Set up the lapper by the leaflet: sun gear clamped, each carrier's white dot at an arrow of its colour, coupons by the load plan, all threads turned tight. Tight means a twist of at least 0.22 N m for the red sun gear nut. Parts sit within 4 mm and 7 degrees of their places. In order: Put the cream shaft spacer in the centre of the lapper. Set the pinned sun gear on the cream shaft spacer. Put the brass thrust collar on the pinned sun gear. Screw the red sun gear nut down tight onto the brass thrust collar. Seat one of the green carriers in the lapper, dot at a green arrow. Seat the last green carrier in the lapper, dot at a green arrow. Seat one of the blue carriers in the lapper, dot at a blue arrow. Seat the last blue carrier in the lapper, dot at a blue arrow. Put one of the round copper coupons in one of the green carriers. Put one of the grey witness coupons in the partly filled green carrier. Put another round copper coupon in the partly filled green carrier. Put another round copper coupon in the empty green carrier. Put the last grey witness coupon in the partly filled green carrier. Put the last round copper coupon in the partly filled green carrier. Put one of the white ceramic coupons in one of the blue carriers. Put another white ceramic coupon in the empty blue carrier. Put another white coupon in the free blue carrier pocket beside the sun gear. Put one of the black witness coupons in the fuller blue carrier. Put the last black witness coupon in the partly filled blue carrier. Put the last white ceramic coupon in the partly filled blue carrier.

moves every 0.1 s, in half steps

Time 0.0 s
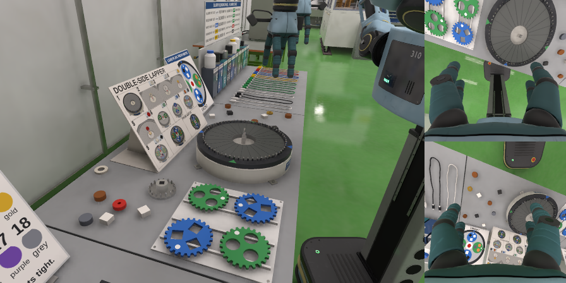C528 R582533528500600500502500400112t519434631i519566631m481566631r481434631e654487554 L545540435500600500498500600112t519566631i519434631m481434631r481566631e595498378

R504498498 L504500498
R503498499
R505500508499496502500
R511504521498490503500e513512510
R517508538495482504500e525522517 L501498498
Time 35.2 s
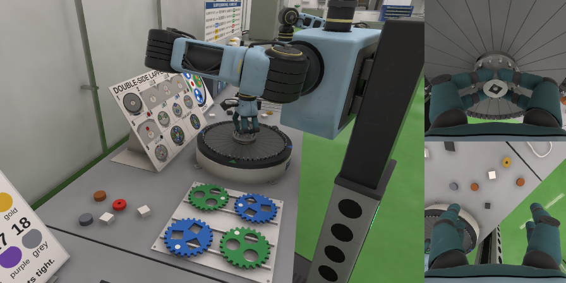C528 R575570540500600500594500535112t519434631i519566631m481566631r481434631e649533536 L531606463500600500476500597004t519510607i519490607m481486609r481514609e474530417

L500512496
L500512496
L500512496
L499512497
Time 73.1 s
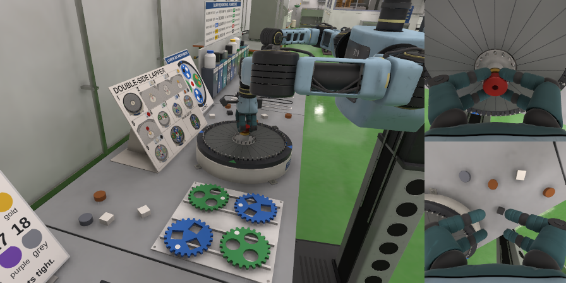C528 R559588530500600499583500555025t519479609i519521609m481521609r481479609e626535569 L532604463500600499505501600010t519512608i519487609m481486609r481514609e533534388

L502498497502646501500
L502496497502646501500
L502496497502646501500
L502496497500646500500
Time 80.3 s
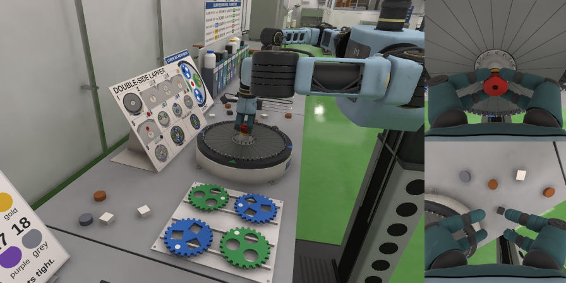C528 R559588530500600499583500555025t519479609i519521609m481521609r481479609e626535569 L532604463500600499535501594010t519512608i519487608m481487608r481514609e533534388

L502496497501646498500
L502496497503644499500
L502496497502644501500
L502496497502646501500
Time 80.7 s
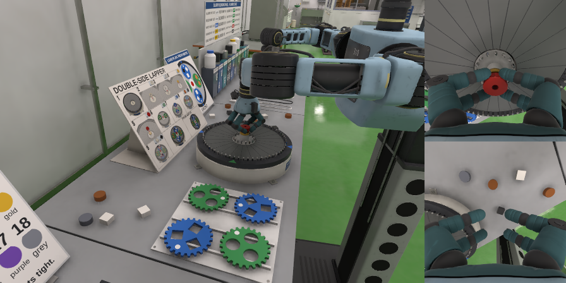C528 R559588530500600499583500555025t519479609i519521609m481521609r481479609e626535569 L532604463500600500592500539010t519512608i519487608m481487608r481514609e533534388

L502496497500646500500
L502496497500646500500i500502499r500496497
L502496497500646500500
L502496497500646500500
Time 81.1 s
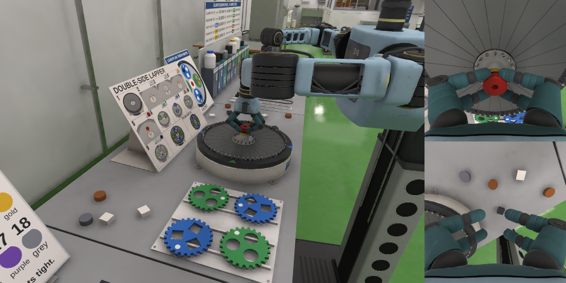C528 R559588530500600499583500555025t519479609i519521609m481521609r481479609e626535569 L532604463500600500591500458010t519512608i519486608m481487608r481514608e533535388

L502496497500646500500
L502496497500646500500
L501496498501638498500t500499499m500502499r500497498
L501498498501600498500t500499500i500501500m500501500r500499500
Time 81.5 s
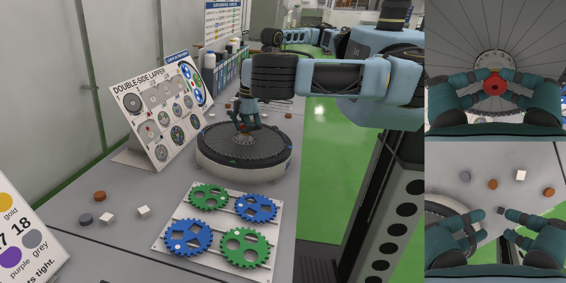C528 R559588530500600499583500555025t519479609i519521609m481521609r481479609e626535569 L532604463500600500542500409010t519512608i519486608m481486609r481514608e533535388

Lt500501500i500499500m500499500r500501500
L501498498500522500500t500503500i500497500m500497500r500503500
Lt500506500i500495500m500495500r500505500
Lt500512500i500489500m500489500r500511500
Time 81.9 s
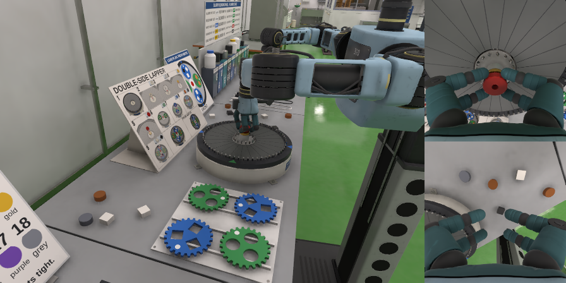C528 R559588530500600499583500555025t519479609i519521609m481521609r481479609e626535569 L532604463500600500518500402016t519515608i519483609m481484609r481516609e533535388

Lt500513500i500488500m500488500r500511500
L502500497t500507500i500494500m500494500r500506500
Lt500501500i500499500
hold
L501498498500492500500
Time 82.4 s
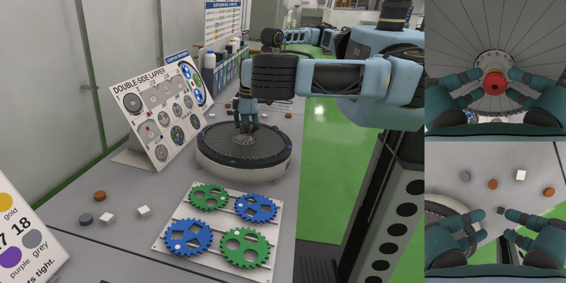C528 R559588530500600499583500555025t519479609i519521609m481521609r481479609e626535569 L532604463500600500518500402033t519524609i519475609m481475609r481525609e533535388

L501498498500454500500
L501498498502410501500e499496502
L502500497502378501500
L502500497500362500500
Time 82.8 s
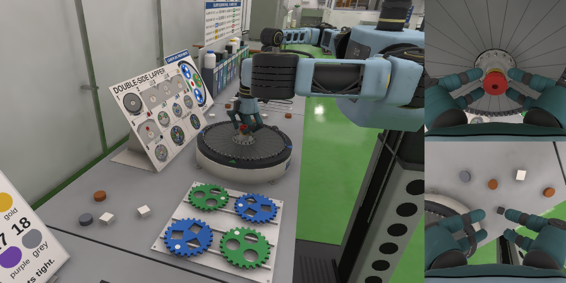C528 R559588530500600499583500555025t519479609i519521609m481521609r481479609e626535569 L532604463500600500554500416033t519524609i519475609m481475609r481525609e533535388

L502498497500356500500
L501498498500354500500
L501498498500354500500
L501500498500356500500
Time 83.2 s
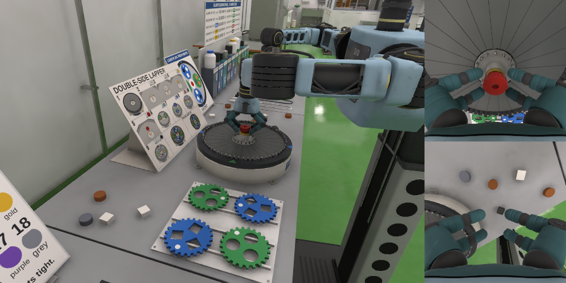C528 R559588530500600499583500555025t519479609i519521609m481521609r481479609e626535569 L532604463500600500598500482033t519524609i519475609m481475609r481525609e533535388

L502500497500356500500e499496502
L502500497499356502500
L502498497499354502500
L503498499499354502500
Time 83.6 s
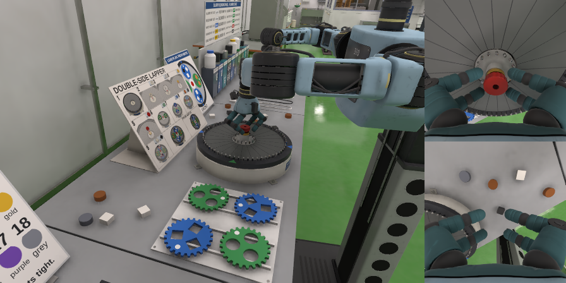C528 R559588530500600499583500555025t519479609i519521609m481521609r481479609e626535569 L532604463500600500580500560033t519524609i519475609m481475609r481525609e533534388

L501498498502354501500
L501498498502354501500
L502500497500356500500
L502500497500356500500
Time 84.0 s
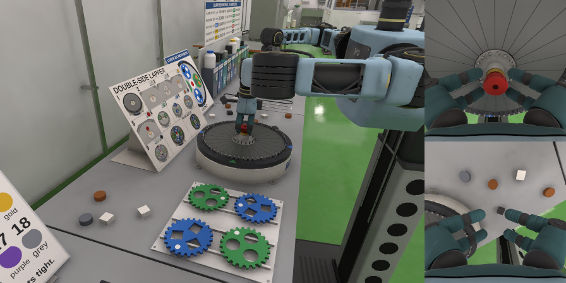C528 R559588530500600499583500555025t519479609i519521609m481521609r481479609e626535569 L532604463500600500511500599033t519524609i519475609m481475609r481525609e533535388

L501500498500356500500e500496504
L501498498500354500500
L503498499500354500500
L504498498500354500500
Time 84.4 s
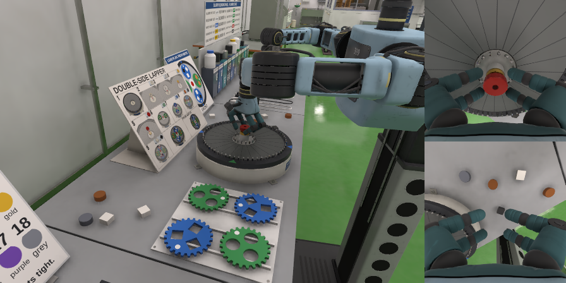C528 R559588530500600499583500555025t519479609i519521609m481521609r481479609e626535569 L532604463500600500434500575033t519524609i519475609m481475609r481525609e533534388

L502500497500354500500
L501500498500354500500
L501500498500356500500
Re497502501 L501498498500356500500t500495500i500505500m500505500r500495500e500496504
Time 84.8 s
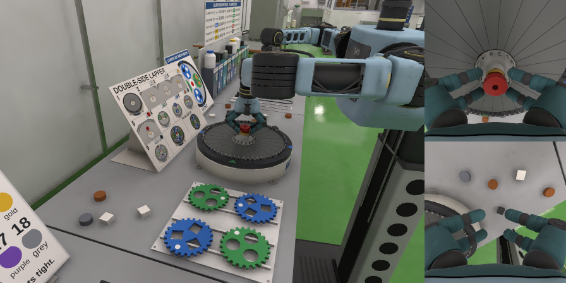C528 R559588530500600499583500555025t519479609i519521609m481521609r481479609e626535569 L532604463500600500401500513033t519524609i519475609m481475609r481525609e533534388

L501498498500356500500
L502498497500354500500i500505500m500505500r500495500
L502498497500354500500t500495500i500505500m500505500r500495500
L502500497500362500500i500505500m500505500r500495500
